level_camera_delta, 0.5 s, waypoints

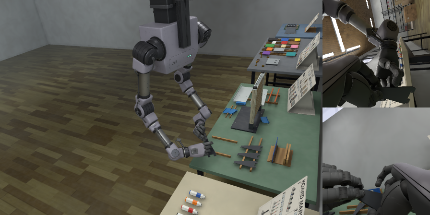R 187 972 1212, 73 38 56, 67 -52 -52, 29, tips 15 16 109, 24 77 109, 5 44 74, -11 40 66, -27 37 60. L 174 947 1244, 47 23 -85, 71 48 52, 0, tips 15 -40 123, 21 -53 125, 5 -52 125, -12 -42 56, -28 -40 51. Base. Camera 1095, -5 49 87, 99 10 0

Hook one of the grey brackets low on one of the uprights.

R487493490500500500499t500500500i500500501m500500500r500500500l500500500 L500500500500500500500t504472486i499515493m500515491r500499499l500500500 B500500500
